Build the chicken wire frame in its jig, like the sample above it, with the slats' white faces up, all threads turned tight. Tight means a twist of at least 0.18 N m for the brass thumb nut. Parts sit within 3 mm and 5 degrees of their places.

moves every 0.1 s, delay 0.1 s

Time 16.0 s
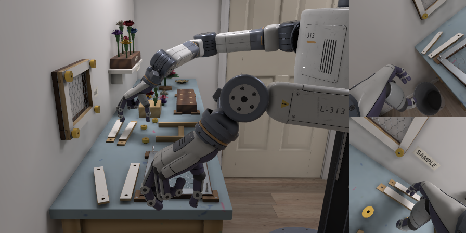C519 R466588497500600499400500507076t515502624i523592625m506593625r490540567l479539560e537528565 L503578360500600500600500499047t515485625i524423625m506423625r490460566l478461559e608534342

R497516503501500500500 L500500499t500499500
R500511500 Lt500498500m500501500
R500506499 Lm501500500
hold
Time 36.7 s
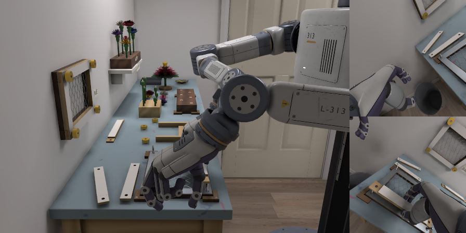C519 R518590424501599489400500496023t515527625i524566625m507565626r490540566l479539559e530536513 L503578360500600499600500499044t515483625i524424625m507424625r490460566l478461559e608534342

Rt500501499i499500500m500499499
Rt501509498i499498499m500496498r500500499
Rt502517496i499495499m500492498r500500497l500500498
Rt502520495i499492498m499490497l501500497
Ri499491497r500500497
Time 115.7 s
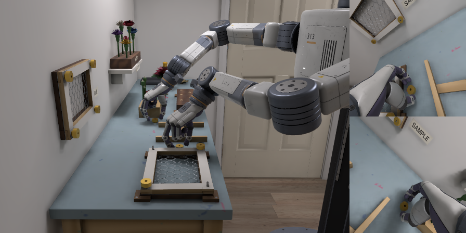C519 R483596527501600500401501484032t515523624i524571625m507570625r491540565l479539559e556516591 L506596461500600500595500533032t515476624i523429625m506429625r490460566l479461560e565544393

R500504499t500503500i500496500m500495500 L500503500t500496500i500504500m500504500
Rt500504500i500496500m500495500 L500501500t500496500i500504500m500504500
Rt500504500i500496500m500495500 Lt500496500i500504500m500504500
Rt500504500i500496500m500495500 Lt500496500i500504500m500504500
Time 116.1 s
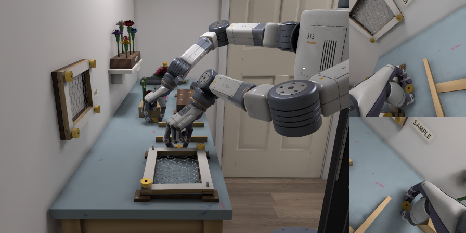C519 R483597527501600500401501484023t515527624i524566625m507564625r491540565l479539559e556517591 L506597461500600500595500533023t515472624i523434625m506434625r490460566l479461560e565545393

Rt500499500i500496500m500499500 Lt500496500i500504500m500504500
Ri500496500 Lt500500499i500499500m499500500
Ri500495500 Lt501493498i500502499m500502499r500500499l500500499
Ri500495500 Lt501486496i499505499m500506498r500500497l500500497
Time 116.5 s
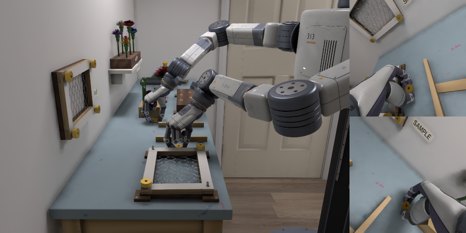C519 R483596527501600500401501484022t515525624i524562626m507563626r491540565l479539559e556517591 L506597461500600500595500533021t515471624i524435625m506435625r490460566l479461560e565545393

Rt500506499i500499499m500497499 Lt502482495i499509498m500509497l501500497
Rt501513497i499498498m500495498r499500498l500501498 Lr500500497
R500498500t502516496i499496498m499493497r500500497l501500497 L500498500t501483495i499509497m499509496r500500497l501499497
R500488500t501513497r500500497l501500497 L500488500
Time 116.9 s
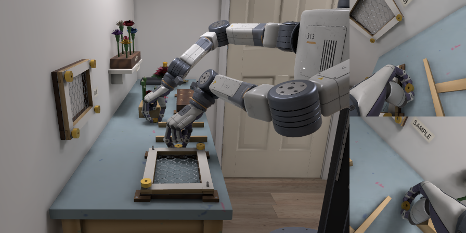C519 R483596527501600500401501484018t515528624i524562625m506562625r490540564l479539558e556517591 L506596461500600500595500533018t515469624i524436625m506436625r490460562l479461556e565545393

R500477499i499493498r500500497l501501497e503490503 L501477499r500500497l500500498e497487496
R501468491500498500500r500500497l501500498e501487500 L503468491500499500500r500500497l500500498e497481491
R502466480500496500500r500500497l500500498e497487497 L505465480500497500500
R502477462500493500500 L508476463500494500500
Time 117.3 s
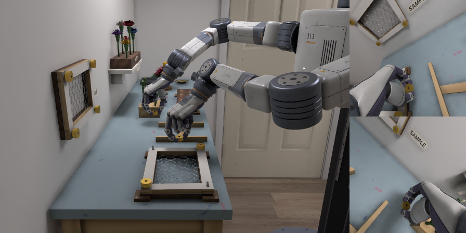C519 R483584523500600500402500481018t515528624i524561625m506562625r491540560l479539554e556512591 L507584457500600500594500534017t515469624i524437625m505437625r491460558l479460553e564538388

R502491447501490500500i499494498r500501497l500500498 L512492448500492500500r499499498l500499498
R502499439501488500500 L513500440500491500500
R502499437500488500500e470495464 L514500439500490499500e526498456
R503500439499489500500r499501499l500501499e472495461 L514500440500490499500r500498499l500499499e529496457
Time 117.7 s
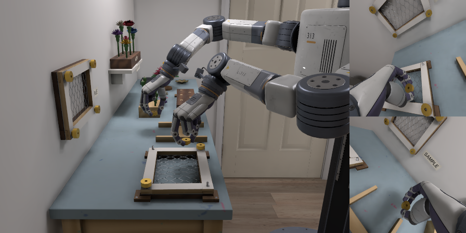C519 R484582498500600501406501466018t515528624i524561625m506562625r491541557l479539553e544510578 L513582433500600500589500546017t515469624i524437625m505437625r490459557l478459551e574538371

R504500440499489500500 L514499441500491500500e531496461
R503500440500488500500 L514500443500491500500e533495463
R503500440500488500500t500512497r500501499l500501499 L513501447500492500500
R503500442500489500500 L511502455499493499500
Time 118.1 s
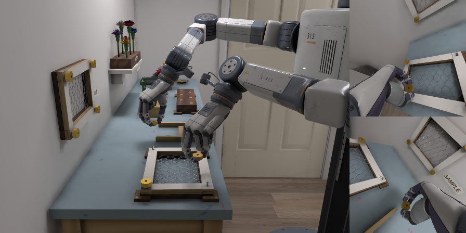C519 R485582476501600501412501452018t515528624i524561625m506562625r490542557l478540552e536509564 L518582412500600501582500557017t515469624i524437625m505437625r490458556l478458551e584536358

R502500447500490500500 L508503465499494499500
R502501455499491500500r500501500l500501500 L505506478500496500500
R502503464499493500500 L502509489500498500500
R501507477499495501500t500513497 L501508496
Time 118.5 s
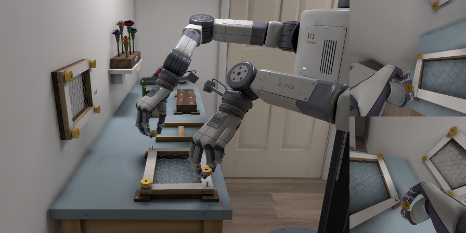C519 R487583452501600500421501439018t515528624i524561625m506562625r490543556l478542551e529511544 L521585398500600500578500563017t515469624i524437625m505437625r490458556l478458551e595536349

R500510489t500512497 L500505499
R500508497500499500500 L500502500
R500504500
R500502500
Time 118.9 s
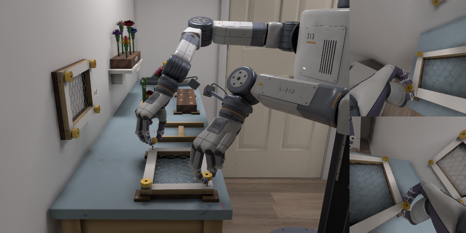C519 R487586449501600500422501437018t514528624i524561625m506562625r490543556l478542551e528513541 L522586398500600500578500563017t515469624i524437625m505437625r490458556l478458551e595537349

hold
hold
R500500501
hold
hold
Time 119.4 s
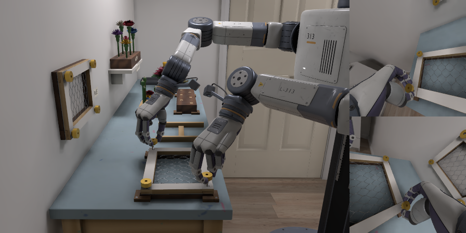C519 R487586449501600500422501437018t514528624i524561625m506562625r490543556l478542551e528513541 L522586398500600500578500563017t515469624i524437625m505437625r490458556l478458551e595537349

hold
R499500499 L501501500
R499500498 L502502500
R500502498 L502503500
R500503499 L501503500
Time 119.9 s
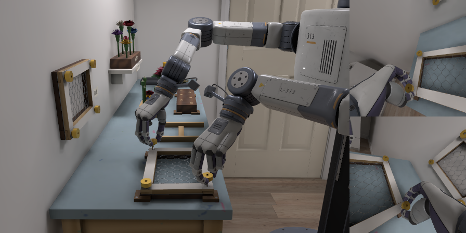C519 R486587449501600500422501437018t514528624i524561625m506562625r490543556l478542551e528513540 L522587398500600500578500563017t515469624i524437625m505437625r490458556l478458551e595537349

R500504500 L501504501
R500505500 L500505501
R501505500 L500504500
R501504500 L500504500
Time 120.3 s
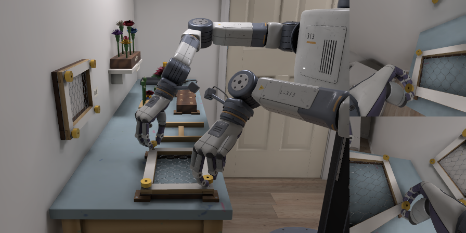C519 R486588449500600500422501437018t514528624i524561625m506562625r490543556l478542551e528514540 L522588398500600500578500563017t515469624i524437625m505437625r490458556l478458551e595538349

R500503500 L500503500
R500502500 L500503500
R500501500
Rt501513496m501494498
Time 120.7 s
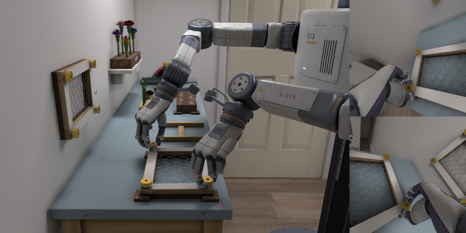C519 R486589449500600500422501437018t515528624i524561625m506562625r490543556l478542551e528515540 L522589398500600500578500563017t515469624i524437625m505437625r490458556l478458551e596539350

Lt501483494i498509497m501508497
Ri498494498m500494498
R500501500500502500500t502516495i498492497m499492497 L500501500500502500500
R500501500500512500500t502518495 L501501500500512500500
R499501500500523500500t502515496i499493498m500493497 L501500500500523500500e517491487
R499501500500533500500t502513497i499494499m500494498 L501500500500533500500
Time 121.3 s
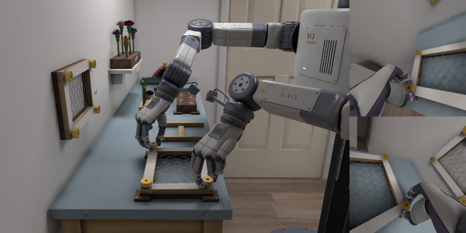C519 R486589449501600500415500447017t515528624i523561625m506562625r490543556l478542551e528515538 L522590398500600500585500553017t515469624i523436625m507436625r490458556l478458551e599537347

R499501500500539500500t502515496i499493498m500493497 L501501500501539500500
R499501500501540500500t502517495i499492497m500492497 L501500500501540500500
R500501500501535500500t502518495 L501500499501535501500
R500501500501521500500 L500500500500521501500e509490494
